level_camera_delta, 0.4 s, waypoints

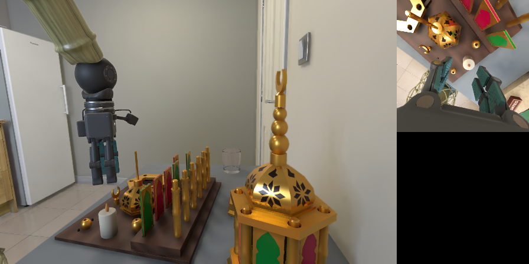R -231 172 490, 0 100 1, 28 1 -96, 56. Base. Camera 334, 0 16 99, 100 3 0

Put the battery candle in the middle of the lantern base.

R505549474499500500500 B500500500
